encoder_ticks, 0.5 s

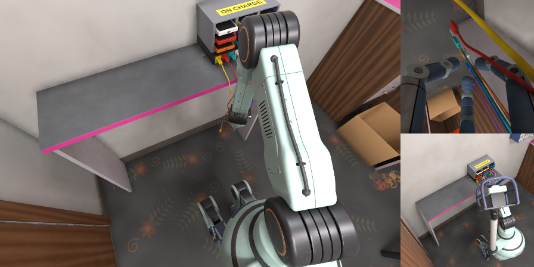R joints 17 52 116 25 -26 5, 423 -207 579, 34 -34 -88, 62 -63 48, 26, tips 0 -21 147, 18 10 147, -18 10 147. Torso joints 158. Base. Head -25 62. Camera 40 183 1389, 43 -20 -88, -42 -91 0
2238,2634,3371,2328,1754,2104,26,0,-21,147,18,10,147,-18,10,147,158,0,0,2048,1764,2753

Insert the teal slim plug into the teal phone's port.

2231,2735,3292,2317,1734,2123,26,0,-21,147,18,10,147,-18,10,147,158,0,0,2048,1765,2751
